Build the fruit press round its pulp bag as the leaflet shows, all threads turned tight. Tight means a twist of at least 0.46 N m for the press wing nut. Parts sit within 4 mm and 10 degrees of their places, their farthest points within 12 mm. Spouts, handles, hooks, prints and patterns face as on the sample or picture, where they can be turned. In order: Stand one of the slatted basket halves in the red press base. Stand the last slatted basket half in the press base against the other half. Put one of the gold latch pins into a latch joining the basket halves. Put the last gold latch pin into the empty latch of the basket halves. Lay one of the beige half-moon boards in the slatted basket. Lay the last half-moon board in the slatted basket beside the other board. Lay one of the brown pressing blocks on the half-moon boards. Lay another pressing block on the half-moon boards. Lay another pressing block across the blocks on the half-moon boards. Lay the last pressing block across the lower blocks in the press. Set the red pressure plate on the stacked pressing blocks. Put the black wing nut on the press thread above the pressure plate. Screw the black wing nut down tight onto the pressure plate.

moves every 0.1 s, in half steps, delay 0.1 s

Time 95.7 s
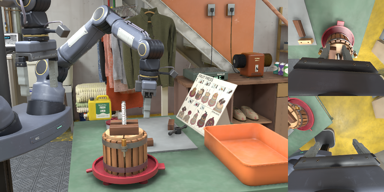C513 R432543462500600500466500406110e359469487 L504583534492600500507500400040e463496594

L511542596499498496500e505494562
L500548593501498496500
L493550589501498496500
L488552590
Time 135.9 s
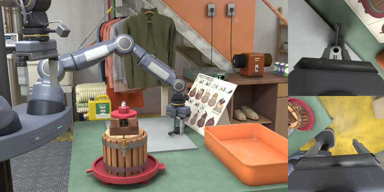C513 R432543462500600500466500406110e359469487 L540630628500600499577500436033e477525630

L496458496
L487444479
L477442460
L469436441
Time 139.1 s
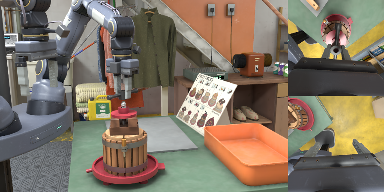C513 R432543462500600500466500406110e359469487 L482562523500600500577500436033e443480588

hold
L500498503
L499498504
L499498504
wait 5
L497508500
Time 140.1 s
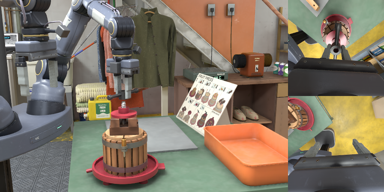C513 R432543462500600500466500406110e359469487 L482563524500600500577500436033e443480588

L499516499501498499500
L497518500
L499514501500506500500
L499510501500534500500
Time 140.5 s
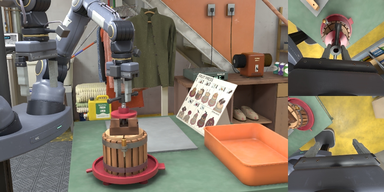C513 R431543462500600500466500406110e359469487 L482566523500600500578500437033e444481587

L499510501500566500500
L499510501500586500500
L499510501500596500500
L499510501500600500500
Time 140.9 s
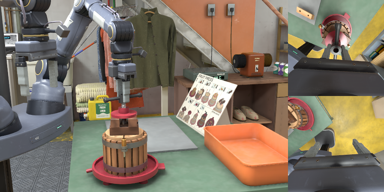C513 R431543462500600500466500406110e359469487 L482566523500600500537500407033e447482589

L499510501500602500500e528518514
L499512501500602500500
L500512500500600500500
L500512500501600501500
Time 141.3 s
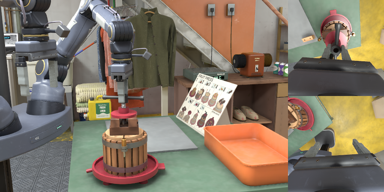C513 R431543462500600500466500406110e359469487 L482566524501600500462500407033e452485592

L500512500501602501500
L499512499500600500500
L499512499501600501500
L499512499501586501500
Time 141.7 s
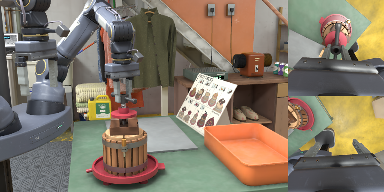C513 R431543462500600500466500406110e359469487 L482566524500600500409500458033e456488595

L499512499500568500500e521518507
L499512499500540500500
hold
hold
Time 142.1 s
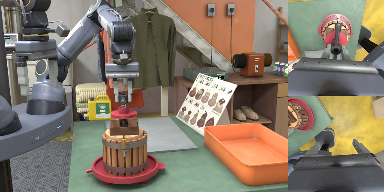C513 R432543462500600500466500406110e359469487 L482566524500600499400500498033e458490596

L499506499
L499502499500500500513
hold
hold
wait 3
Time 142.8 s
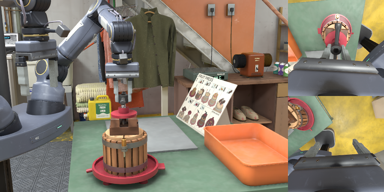C513 R432543462500600500466500406110e359469487 L482566524500600499400500498033e458490596

hold
hold
L497494503
L497478503
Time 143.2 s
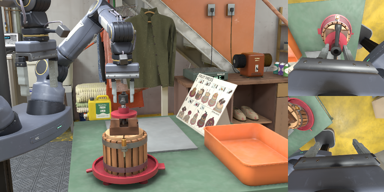C513 R432543462500600500466500406110e359469487 L482566523500600500400500498046e458490596

L496464504
L490462507
L480468511500500500460
L462480518500500500460
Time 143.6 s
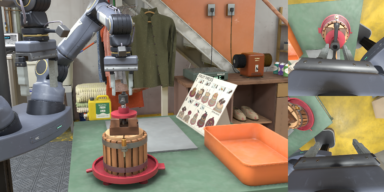C513 R432543462500600500466500406110e359469487 L480559524500600500400500498046e455487598

L448494524500500500460
L455512522
L469526517501500501466
L486530508
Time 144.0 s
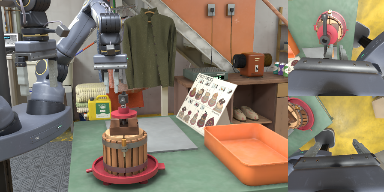C513 R431543462500600500466500406110e359469487 L471561528500600500400500498005e452483602

L496530504500498500500
L506518514500490500500
L517506526500480500500
L534498534500474500500
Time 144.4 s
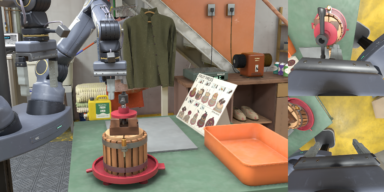C513 R432543462500600500466500406110e359469487 L472565531500600500400500490000e452484603

L552498533500474500500
L571500514499474499500
L581500493500474500500
L574500463500472500500e537538452
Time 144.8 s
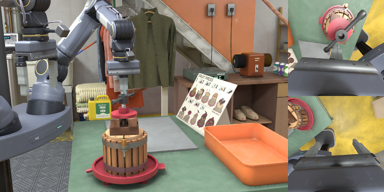C513 R431543462500600500466500406110e359469487 L487565534499600500404499471000e455486603

L554500435500474497500e533542434
L519500419500474497500
L485500417499474499500
L452500429499474499500
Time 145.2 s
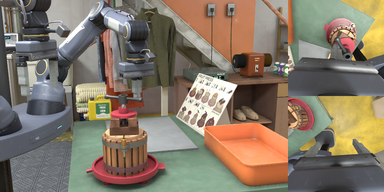C513 R432543462500600500466500406110e359469487 L492565518500600500412500452000e459493588

L429500452500474500500
L415500486500474500500
L414500518499474499500
L432498551499474499500
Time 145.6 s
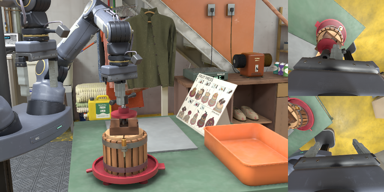C513 R431543462500600500466500406110e359469487 L476566513500600500423500436000e453488586

L455498573499474501500
L488500585499474501500
L521500586501474501500
L551500568501474501500
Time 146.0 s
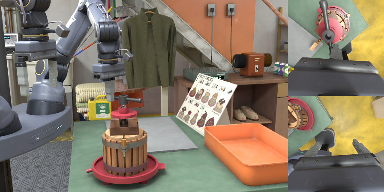C513 R431543462500600500466500406110e359469487 L472566530500600499438500422000e448481599

L573500545500474500500
L581500507500474500500
L579500475501474499500e541536462
L560500444501474499500e538540442
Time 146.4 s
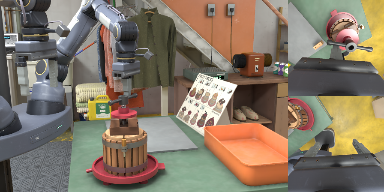C513 R432543462500600500466500406110e359469487 L489566532500600500455500411000e453485598

L534500427500474500500
L497500418499474499500
L468500422499474499500
L438500440499474499500
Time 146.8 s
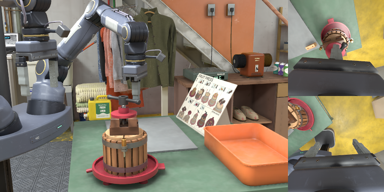C513 R432543462500600500466500406110e359469487 L491566516500600500473500404000e455491584

L419500470500474500500
L415498508500474500500
L421498537500474500500
L442498555500474500500
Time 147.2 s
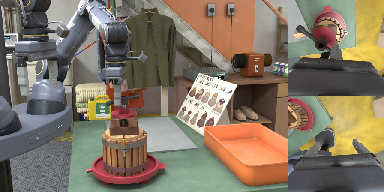C513 R431543462500600500466500406110e359469487 L472567516500600500496500400000e448484585

L467500561500474500500
L487500552500474500500
L498500541500476500500
L501498524500486500500
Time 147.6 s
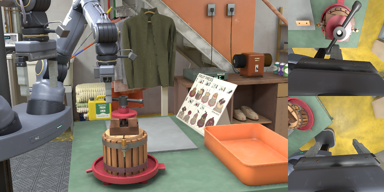C513 R431543462500600500466500406110e359469487 L470567526501600500513500401000e443478593

hold
hold
hold
L506500517500488500500
L514500531500478500500
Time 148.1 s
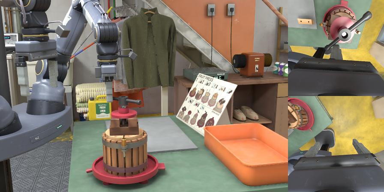C513 R432543462500600500466500406110e359469487 L470567527500600500515500401000e443478594

L530500541500474500500
L548498543500474500500
L568500526500474500500
L581500504500474500500
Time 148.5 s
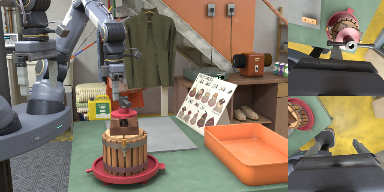C513 R431543462500600500466500406110e359469487 L478567535500600500535500406000e444478597

L576500472500474500500e540536463
L558500445500474500500
L531500424499474499500
L499500417500474497500
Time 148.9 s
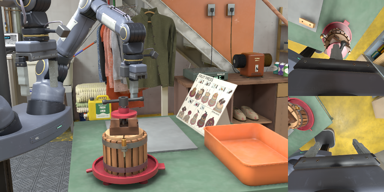C513 R432543462500600500466500406110e359469487 L493567527499600500553501415000e451486586

L463500426500474497500
L437500442499474499500
L417500473499474499500
L414498507500474500500
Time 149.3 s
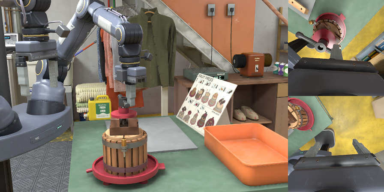C513 R432543462500600500466500406110e359469487 L485568512500600500568500427000e446486578

L425498541500474500500
L443500568499474501500
L474500585499474501500
L508500588500474500500
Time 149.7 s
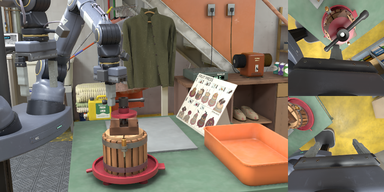C513 R431543462500600500466500406110e359469487 L470568521500600500581500442000e438477588

L542500574500474500500
L568500557501472501500
L581500521501474501500e534522494
L581500488500474500500e541532470
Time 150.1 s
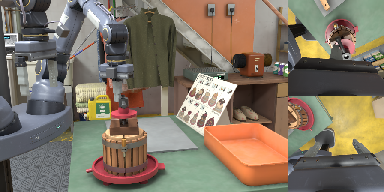C513 R431543462500600500466500406110e359469487 L481568535500600500592500460000e441478593

L568500455500474497500e538538448
L545500432501474499500
L510500419500474500500
L480500418499474499500
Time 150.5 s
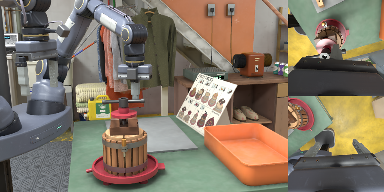C513 R432543462500600500466500406110e359469487 L494568524499600501598501479000e448486580

L446500432499474499500
L424500457499474499500
L415498494499476499500
L416498524500474500500
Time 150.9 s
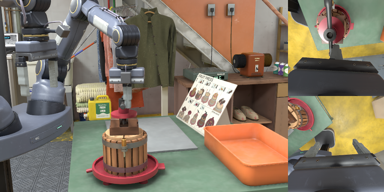C513 R432543462500600500466500406110e359469487 L482569512500600500600500499000e440483575

L439498546500474500500
L457500556500474500500
L479500552500474500500
L493496541500476500500
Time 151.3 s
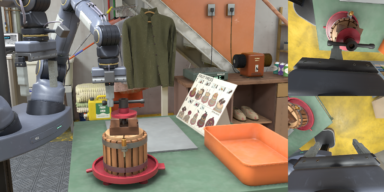C513 R431543462500600500466500406110e359469487 L470569521500600500598500518000e433476582

L497482520500486500500
L500470503500496500540
L510466496500500500540
L521470496500500500540
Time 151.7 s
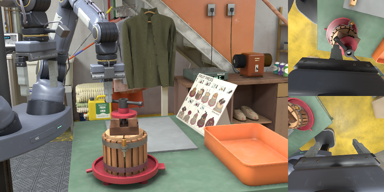C513 R431543462500600500466500406110e359469487 L470564524500600500596500527000e432474585

L538482499500500500540
L551492500500500500540
L545498503500500500540
L531498503500500500540
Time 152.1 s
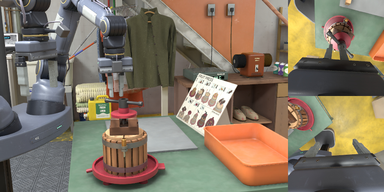C513 R432543462500600500466500406110e359469487 L479561523500600500596500527037e436477583

L514498503
hold
hold
hold
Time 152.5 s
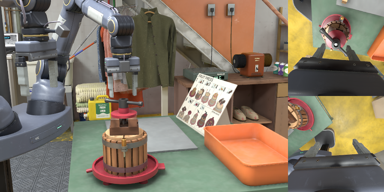C513 R431543462500600500466500406110e359469487 L482561523500600500596500527069e437478582

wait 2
L499516501
L500532503
L500536503499500501500
L500530503499504501500
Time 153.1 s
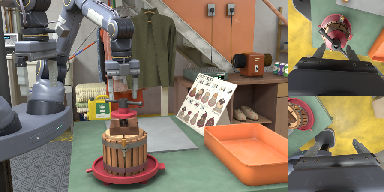C513 R431543462500600500466500406110e359469487 L482566523500600500596500527069e438479581

L499516501500530500500e518508504
L499504501500558500500
L500498503500578500500
L499498501500586500500
